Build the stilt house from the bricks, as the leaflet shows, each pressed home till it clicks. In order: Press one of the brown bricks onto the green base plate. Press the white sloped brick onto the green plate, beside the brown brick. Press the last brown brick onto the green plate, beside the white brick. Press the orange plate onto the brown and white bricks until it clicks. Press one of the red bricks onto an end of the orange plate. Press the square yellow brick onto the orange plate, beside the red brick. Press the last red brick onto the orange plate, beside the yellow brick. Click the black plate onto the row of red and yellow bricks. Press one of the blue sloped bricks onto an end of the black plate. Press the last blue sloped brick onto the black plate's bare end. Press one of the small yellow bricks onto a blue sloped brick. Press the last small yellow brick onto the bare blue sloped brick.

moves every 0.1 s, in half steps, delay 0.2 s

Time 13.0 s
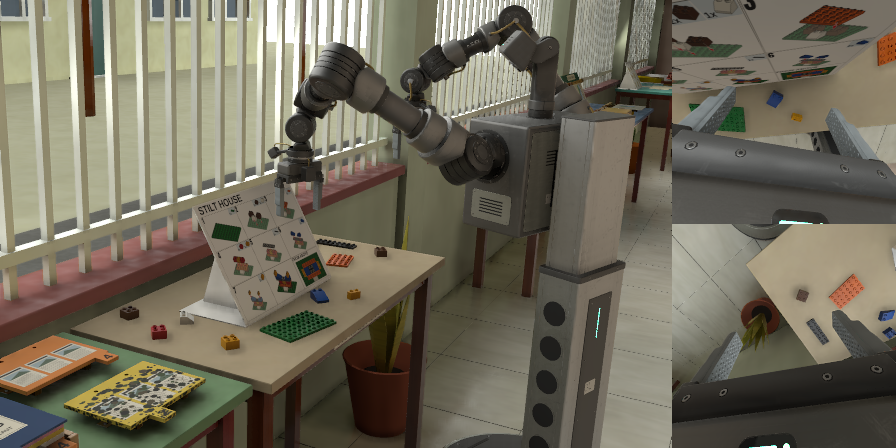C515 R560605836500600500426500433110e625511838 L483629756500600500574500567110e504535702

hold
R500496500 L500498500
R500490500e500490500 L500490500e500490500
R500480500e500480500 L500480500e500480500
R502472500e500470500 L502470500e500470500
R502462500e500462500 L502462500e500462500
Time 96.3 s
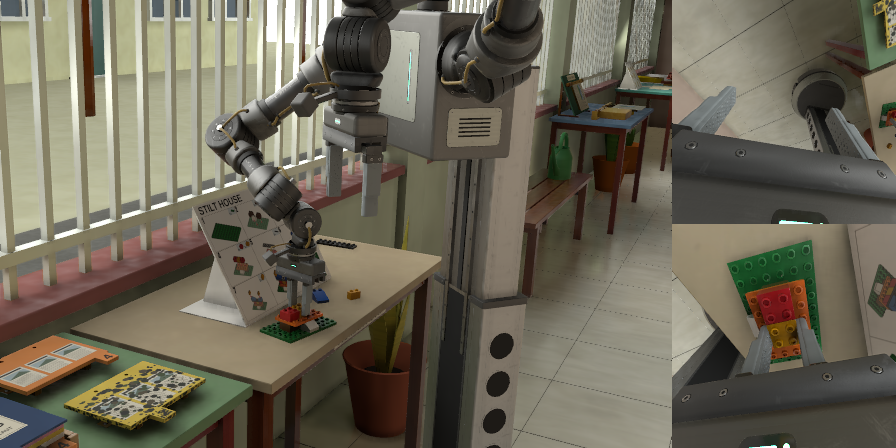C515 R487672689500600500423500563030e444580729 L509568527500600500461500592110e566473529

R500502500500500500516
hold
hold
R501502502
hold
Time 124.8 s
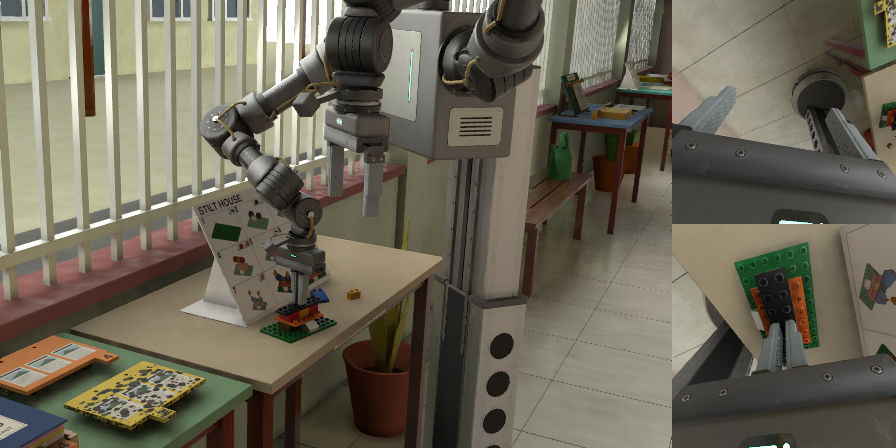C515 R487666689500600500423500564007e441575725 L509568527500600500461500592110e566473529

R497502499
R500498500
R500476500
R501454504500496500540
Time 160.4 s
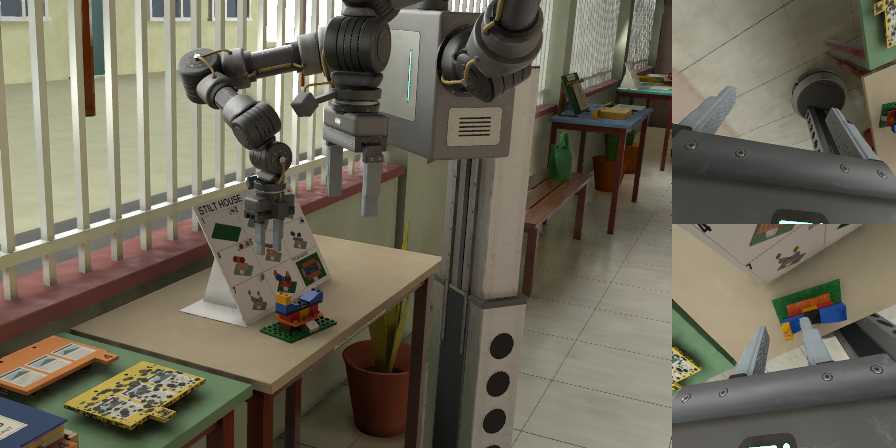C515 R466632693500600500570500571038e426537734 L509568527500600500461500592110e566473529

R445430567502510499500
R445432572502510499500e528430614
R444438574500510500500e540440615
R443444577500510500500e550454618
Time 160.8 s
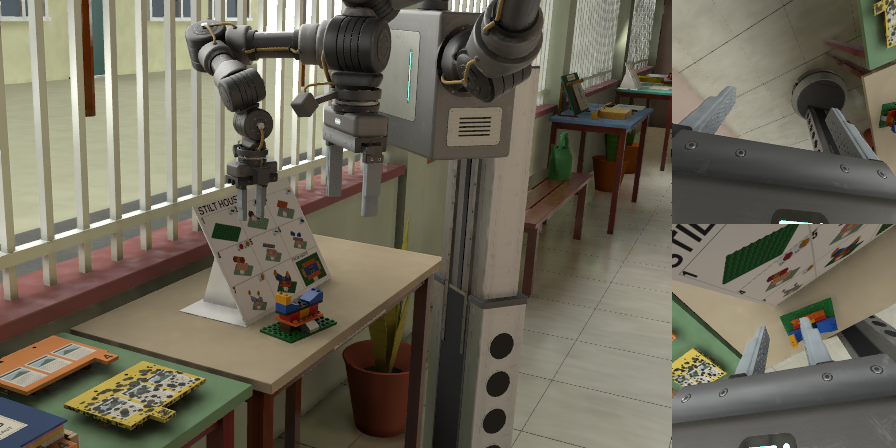C515 R457619705500600500575500566038e428525752 L509568527500600500461500592110e566473529

R443456583500510500500e558468612
R443466588500510500500
R442484592500510500500
R445502593502510499500
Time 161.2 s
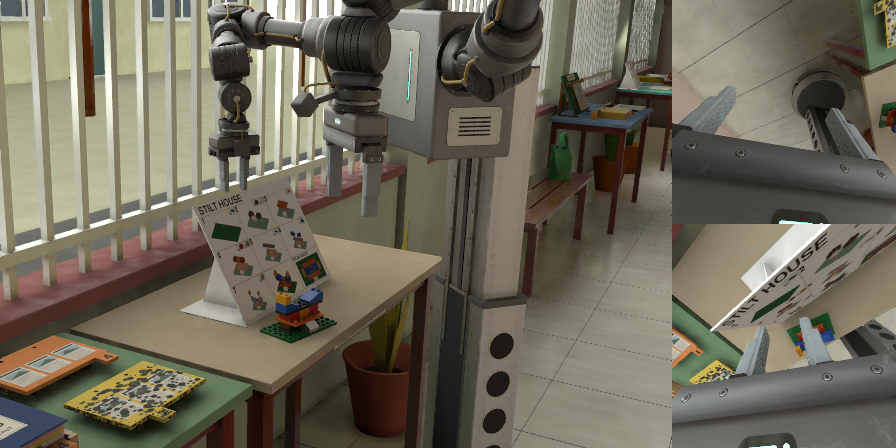C515 R445607721500600500580500560038e438515776 L509568527500600500461500592110e566473529

R451524593503510501500
R457544591501510502500
R466560587501512502500
R472570585501512502500
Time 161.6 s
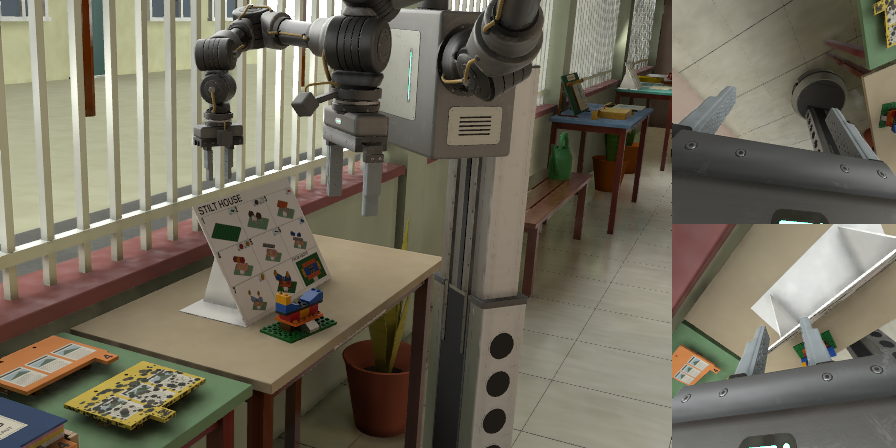C515 R433607740501600500584500554038e450517794 L509568527500600500461500592110e566473529

R481574581500510500500
R489576580500510500500
R499578578501510502500
R508580579501510502500
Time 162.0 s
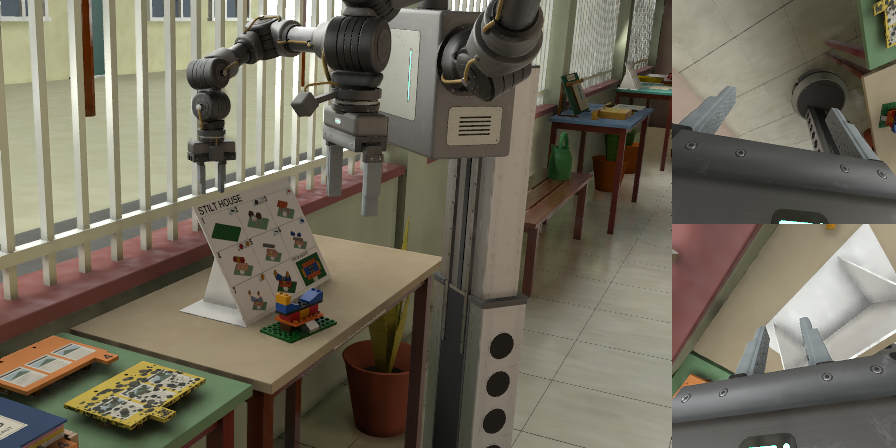C515 R427622760501600499588500547038e460525803 L509568527500600500461500592110e566473529

R519578574501510502500
R530578574501510502500
R538576569501510502500
R546576566500510500500
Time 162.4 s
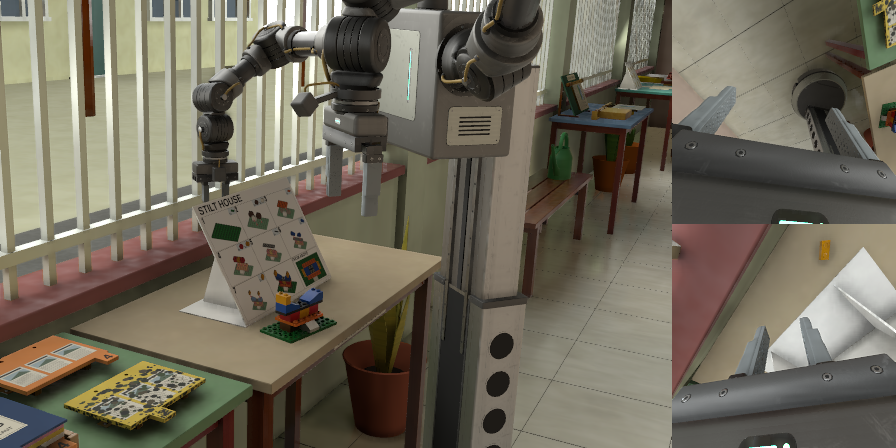C515 R429639776500600500592500540038e465529806 L509568527500600500461500592110e566473529

R549580562500512500500
R547582557500510500500e509534501
R537578543501508502500
R528570532501508502500
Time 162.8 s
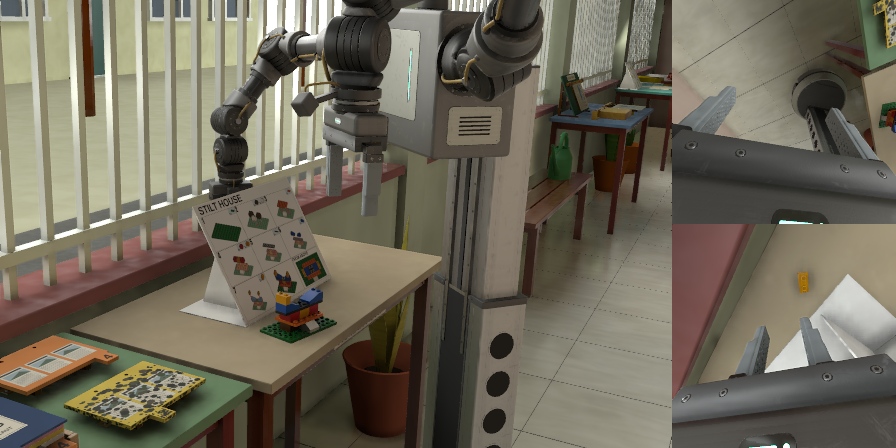C515 R438656790500600500594500533038e467535807 L509568527500600500461500592110e566473529

R516552517500506500500
R507538508500504500500
R503520501
hold
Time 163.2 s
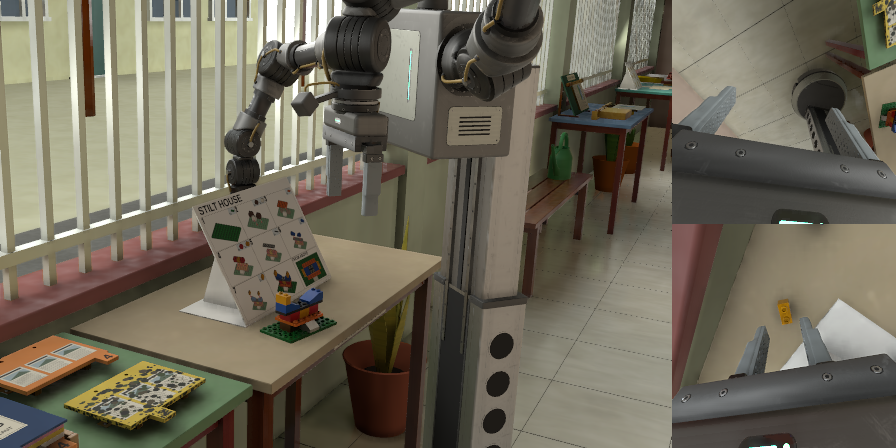C515 R443668796500600500596500529038e466541805 L509567527500600500461500592110e566473529

hold
hold
hold
R499516503
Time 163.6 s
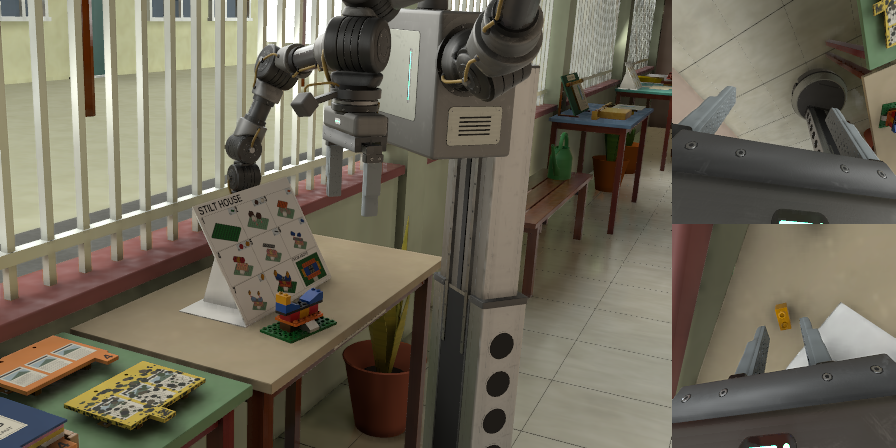C515 R444671796500600500596500528038e465542804 L509568527500600500461500592110e566473529

R499532503
R499540503
R498536501
R500528500
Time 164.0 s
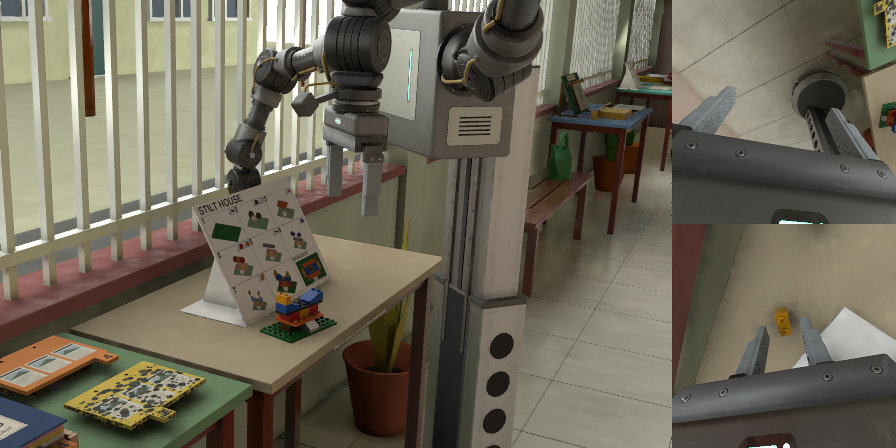C515 R444675796500600500596500528038e464545803 L509568527500600500461500592110e566473529

R502516499
R502506499
hold
hold
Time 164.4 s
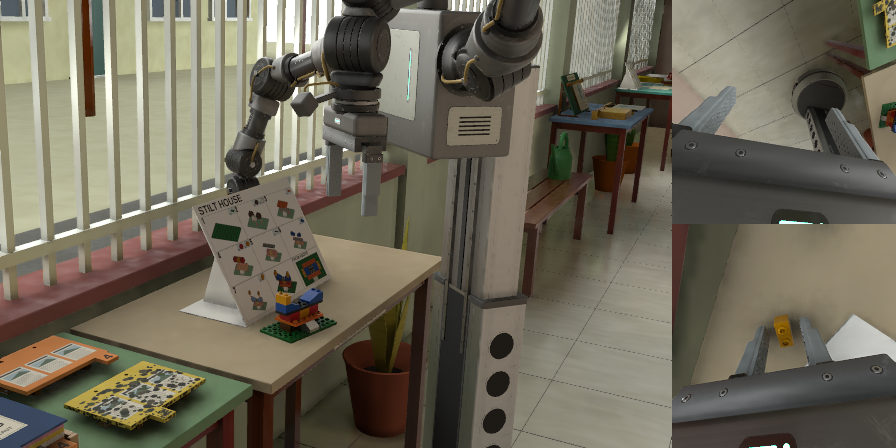C515 R444680796500600500596500528038e462550800 L509568527500600500461500592110e566473529

R500500500500500500462
hold
hold
hold
hold
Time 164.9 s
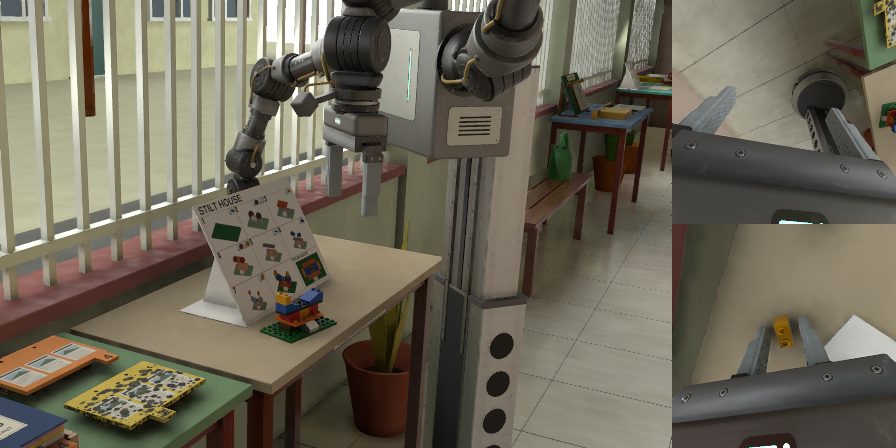C515 R444680796500600500596500528021e462550800 L509568527500600500461500592110e566473529

hold
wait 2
R497474499
R493446492
R482420477
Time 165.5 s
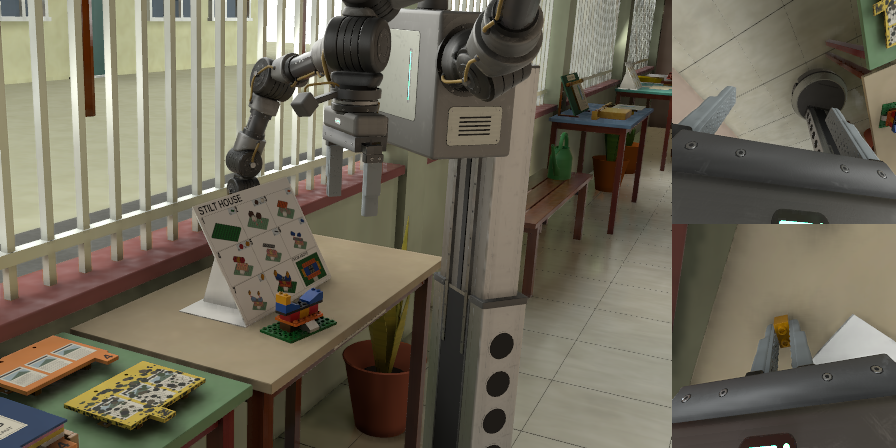C515 R444680796500600500596500528014e462550800 L509568527500600500461500592110e566473529

R471408460
R462402448
R458408444
R454412439
